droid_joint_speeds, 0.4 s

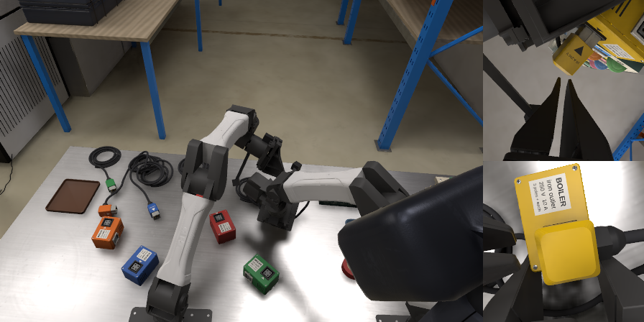R joints 53 38 87 45 119 -109, 436 2 24, 48 -17 -86, -34 -94 -1, 55. L joints 19 53 46 82 21 -67, 453 15 111, -30 -88 -36, 91 -16 -38, 8. Camera -239 135 817, 73 1 -68, 2 -100 2

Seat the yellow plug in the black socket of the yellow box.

[-0.01, 0.00, 0.00, 0.00, 0.00, 0.01, 0.40, 0.02, -0.04, 0.18, -0.23, -0.02, 0.13, 0.89]
